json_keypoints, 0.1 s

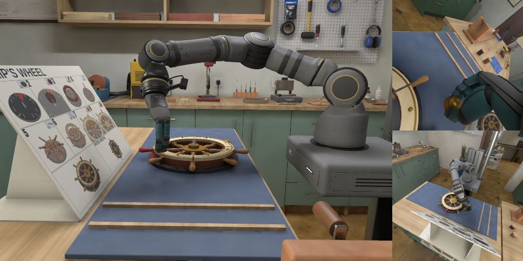R 538 147 90, 4 -13 -99, -21 97 -13, 23, tips 13 21 104, 18 57 105, 3 57 105. Base. Camera 450 808 268, 1 -98 -21, -100 -2 1
{"arm": {"points": [533.2, 162.4, 209.1, 542.4, 126.2, 93.0, 533.3, 167.9, 87.3], "thumb": [12.6, 21.2, 104.1], "index": [17.6, 56.7, 105.0], "middle": [3.4, 57.1, 105.4]}, "base": [0.0, 0.0, 0.000]}

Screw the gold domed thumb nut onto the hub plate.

{"arm": {"points": [508.7, 120.4, 208.5, 524.1, 94.6, 91.5, 509.9, 118.6, 87.7], "thumb": [12.9, 33.0, 101.1], "index": [17.0, 50.0, 103.2], "middle": [3.8, 52.3, 104.0]}}
